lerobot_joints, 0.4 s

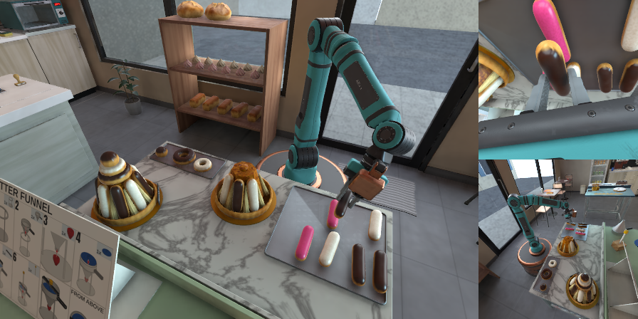R joints -35 -7 118 -32 62 51, 561 223 882, 40 -29 -87, 10 96 -27, 30. Camera 1161 155 1444, -70 -35 -62, -44 90 0
{"j1.pos": -35.0, "j2.pos": -6.9, "j3.pos": 118.3, "j4.pos": -31.8, "j5.pos": 62.0, "j6.pos": 51.2, "grip.pos": 28}

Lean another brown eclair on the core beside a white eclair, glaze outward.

{"j1.pos": -30.5, "j2.pos": -6.4, "j3.pos": 116.2, "j4.pos": -36.3, "j5.pos": 74.1, "j6.pos": 7.1, "grip.pos": 26}
